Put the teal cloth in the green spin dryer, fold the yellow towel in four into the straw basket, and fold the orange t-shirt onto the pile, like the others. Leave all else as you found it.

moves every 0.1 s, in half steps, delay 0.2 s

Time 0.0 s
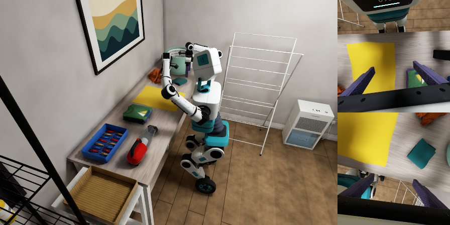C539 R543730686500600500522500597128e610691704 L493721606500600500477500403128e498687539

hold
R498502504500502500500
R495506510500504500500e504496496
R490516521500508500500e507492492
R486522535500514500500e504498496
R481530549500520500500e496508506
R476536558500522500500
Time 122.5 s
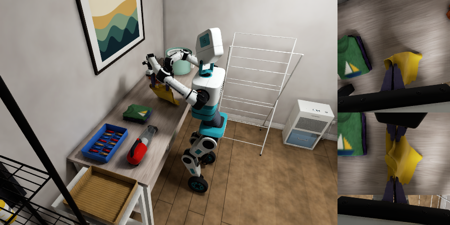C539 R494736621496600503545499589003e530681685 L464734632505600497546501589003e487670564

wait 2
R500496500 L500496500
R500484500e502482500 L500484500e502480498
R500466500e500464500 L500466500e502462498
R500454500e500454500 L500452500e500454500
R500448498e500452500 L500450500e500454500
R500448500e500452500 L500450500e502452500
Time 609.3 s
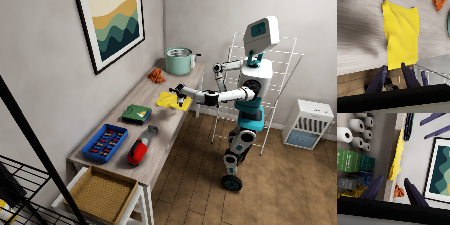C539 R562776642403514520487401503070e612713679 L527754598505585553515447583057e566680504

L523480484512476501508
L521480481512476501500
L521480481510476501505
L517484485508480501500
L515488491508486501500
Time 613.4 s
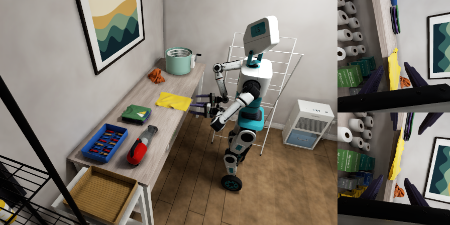C539 R562776642403514520487401503070e612713679 L546773601406513532488401503070e585740513

hold
hold
hold
R496500500e504502506 L496502502500500500503
R492500501500500500503e507504513 L492502503500500500496
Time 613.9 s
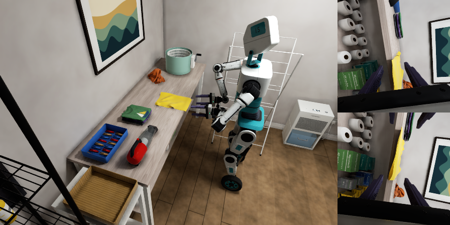C539 R562776642403514520487401503070e612713679 L547774599405514528486401504070e586741513

R487502507e509504517 L486502505
R483502509e509502517 L479504507500500502493e489494507
R479502507500498500495e509500517 L476506506
R479504509500498498493e509500517 L476508506500500500497
R479504509e509502515 L475506508
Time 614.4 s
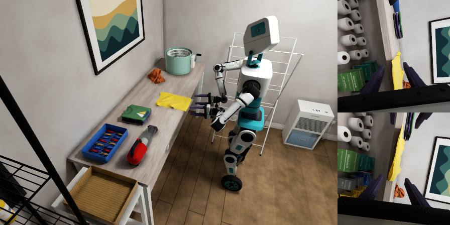C539 R558776644403514520487401503073e614714682 L543776600405513528487401504063e585740515

R477502508500500500490e507502513 L473504510500500500497
R477502508e507504511 L473504510
R476502506e509504513 L475504508
R476500506e507502511 L477502508
R478498504500500500497e507502511 L479500507500500500497
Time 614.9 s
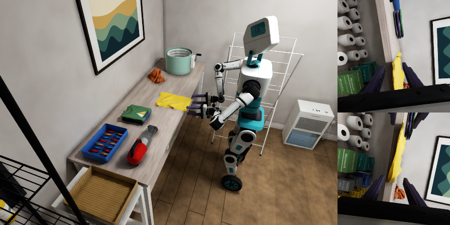C539 R552777646403514520486401503063e617715686 L536777603405513528487401504057e583739517

R484500503e509506511 L484500505
R492500501e509506511 L490500503
R496500502 L496500502
hold
hold
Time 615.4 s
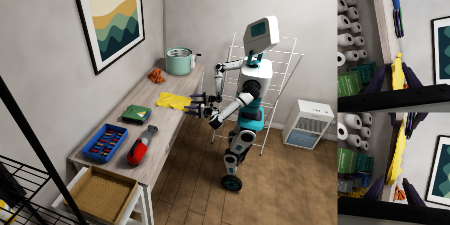C539 R548777647403514520486401503060e619716688 L532777604405513528487401504054e582738518

hold
R500500500500500500460 L500500500500500500460
R500500500500500500460 L500500500500500500460
R500500500500500500460 L500500500500500500460
hold
R500500500500500500460 L500500500500500500460
L500500500500500500471
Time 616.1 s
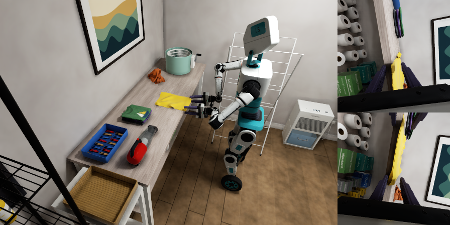C539 R548777647403514520486401503020e619716688 L532777604405513528487401504018e582738518

hold
hold
hold
hold
hold
